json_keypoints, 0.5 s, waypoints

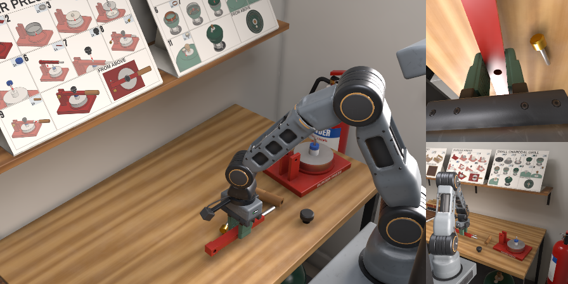R 404 162 56, 0 2 -100, 100 -8 0, 24. Base. Camera -263 987 1068, 55 -60 -57, -74 -68 0
{"arm": {"points": [403.8, 159.6, 176.3, 381.8, 164.2, 56.4, 425.4, 160.7, 56.2]}, "base": [0.0, 0.0, 0.000]}

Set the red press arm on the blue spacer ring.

{"arm": {"points": [425.4, -13.7, 247.2, 414.7, -11.5, 127.3, 435.2, -13.6, 127.2]}}
